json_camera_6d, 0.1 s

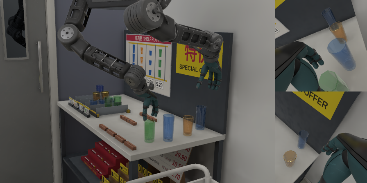R 293 -22 1342, -25 94 23, 65 -1 76, 96, tips 15 -12 123, 21 106 124, 4 106 125, -13 107 122. L 55 110 1403, -1 98 21, -54 17 -82, 66, tips 15 -6 125, 24 -87 126, 6 -87 125, -10 -40 66. Base. Camera 519, 1 -98 -20
{"right": {"position": [0.293, -0.022, 1.342], "rotation": [-0.714, -0.342, 0.611, 0.652, -0.007, 0.758], "gripper": 0.096, "thumb": [0.015, -0.012, 0.123], "index": [0.021, 0.106, 0.124], "middle": [0.004, 0.106, 0.125], "ring": [-0.013, 0.107, 0.122]}, "left": {"position": [0.055, 0.110, 1.403], "rotation": [0.840, 0.123, -0.529, -0.543, 0.168, -0.823], "gripper": 0.066, "thumb": [0.015, -0.006, 0.125], "index": [0.024, -0.087, 0.126], "middle": [0.006, -0.087, 0.125], "ring": [-0.010, -0.040, 0.066]}, "base": [0.000, 0.000, 0.000]}

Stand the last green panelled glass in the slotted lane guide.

{"right": {"position": [0.293, -0.022, 1.342], "rotation": [-0.714, -0.342, 0.611, 0.652, -0.008, 0.758], "gripper": 0.096, "thumb": [0.015, -0.012, 0.123], "index": [0.021, 0.106, 0.124], "middle": [0.004, 0.106, 0.125], "ring": [-0.013, 0.107, 0.122]}, "left": {"position": [0.055, 0.115, 1.405], "rotation": [0.835, 0.124, -0.536, -0.550, 0.166, -0.818], "gripper": 0.065, "thumb": [0.015, -0.007, 0.124], "index": [0.024, -0.087, 0.125], "middle": [0.006, -0.087, 0.125], "ring": [-0.010, -0.040, 0.065]}, "base": [0.000, 0.000, 0.000]}
